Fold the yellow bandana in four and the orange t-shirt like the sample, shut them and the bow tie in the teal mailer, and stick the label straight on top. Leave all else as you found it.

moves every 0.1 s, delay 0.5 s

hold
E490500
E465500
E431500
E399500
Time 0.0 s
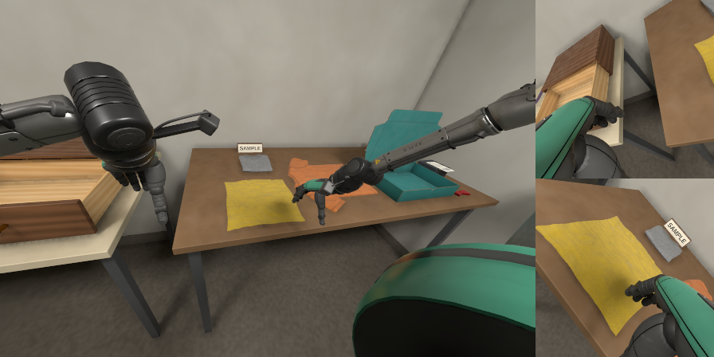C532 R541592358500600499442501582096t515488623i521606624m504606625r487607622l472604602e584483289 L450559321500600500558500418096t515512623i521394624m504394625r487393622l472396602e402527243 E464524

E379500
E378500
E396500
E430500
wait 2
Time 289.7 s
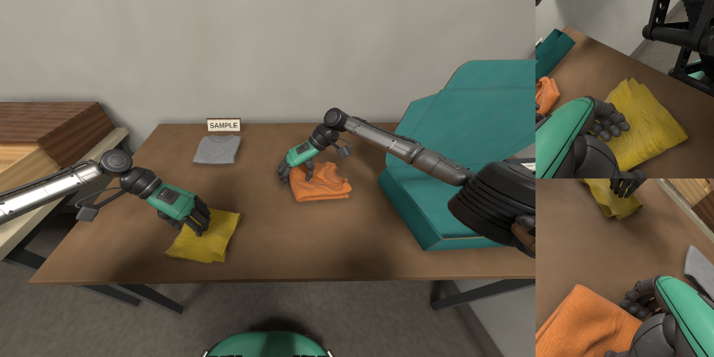C545 R523607356507600501401507489057t515511625i521583625m504583625r488584622l473586609e584550290 L446607313503600499404503527052t515487624i521420625m504420625r487419621l472417609e377550254 E500535

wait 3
Rt501501499 Lt500498500
hold
Rt501502500i500498500m500498500r500498500l500497500 Lt500497500i500502500m500502500r500502500l500502500
R500503500500500499500t500506501i500495500m500495500r500495500l500494500 L500502500500500501500t500494500i500505500m500505500r500505500l500505500
R500503500500500497500 L500502500500500502500t500495500
Ri500495500m500495500r500495500l500495500 L500502500500500502500t500495500i500505500m500505500r500505500l500505500
Ri500495500m500495500r500495500l500495500 Lt500496500i500505500m500505500r500505500l500505500
Rt500504500m500495500r500495500l500494500 Lt500496500i500505500l500505500
Ri500495500m500495500r500495500l500495500 Lt500496500i500505500m500505500r500504500l500505500
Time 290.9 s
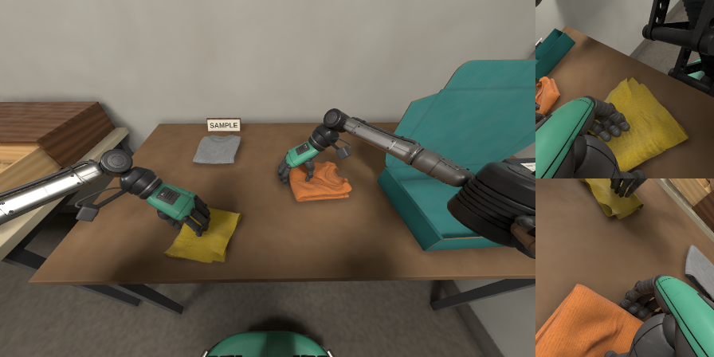C545 R523607356507600501401507489057t515510624i521582625m504583625r488583622l473584609e584550290 L446607313503600499404503527051t515487624i521420625m504420625r487420621l472418609e377550254 E500535

Rt500505500i500495500m500495500r500494500l500495500 Lt500496500i500505500m500505500r500504500l500505500
R501503501t501505500i500495500m500495500r500494500l500495500 L499503500t500496500i500505500r500504500l500505500
Rt501506500i500495500m500495500r500494500l500495500 Lt500496500i500505500m500505500r500504500l500505500
Rt501506500i500495500m500495500r500494500l500495500 Lt500496500i500505500m500505500r500504500l500505500
Rt500507499i500495500m500495500r500494500l500495500 Lt500495500i500505500r500504500l501506500
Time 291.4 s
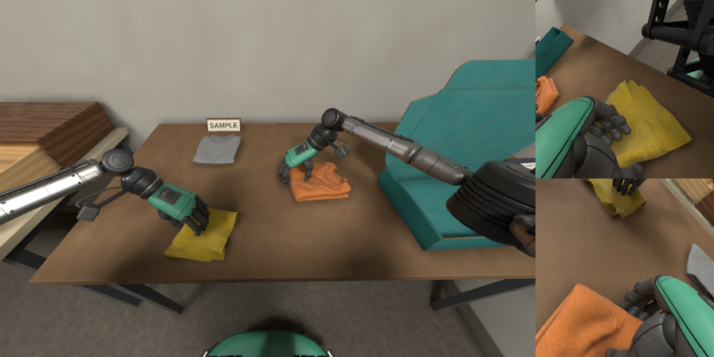C545 R523607356509600501401509489047t515514625i521578625m504574625r488575622l473575609e583549290 L446607312501600499404502527038t515480624i521426625m504427625r487428621l472426609e377550255 E500535

Rt500508499i500495500m500495500r500494500l500495500 L499502501t500495500i500505500m500505500r500504500l501506500
R500502500t500508499i500495500m500495500r500494500l500495500 Lt500495500i500506500m500505500r500504500l500506500
Rt500507500i500495500m500495500r500494500l500495500 L499503501t500495500i500506500m500505500r500504500l500505500
R500503500t500507500i500494500m500494500r500494499l500495500 Lt500495500i500507500m500505500r500504500l500505500
R500503500t501504500i500494500m500494500r500494499l500495500 Lt499494499i500507499m500505500r500504500l500506500
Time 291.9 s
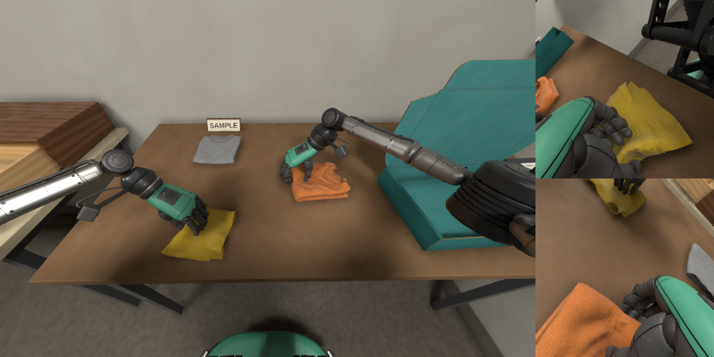C545 R523607356510600501401510489038t515516625i521572625m504567625r488566622l473567609e583549291 L446607312502600499404502527027t515474625i521431626m504434625r487434621l472434609e377550255 E500535

Rt501502500i500494500m500494500r500494500l500495500 L498503500t499494499i500508499m500505500r500504500l500505500
Ri500494500m500494500l500495500 Lt500494499m500505500r500504500l500506500
Ri500494500m500494500r500495500l500495500 Lt500494500i500502500m500506500r500504500l500506500
Ri500494499m500494499r500494499l500495500 L499502501t501494500m500506500r500505500
Ri500494499m500494499r500494499l500495500 Lt501496499i500503499m500502499r500506500l501499500
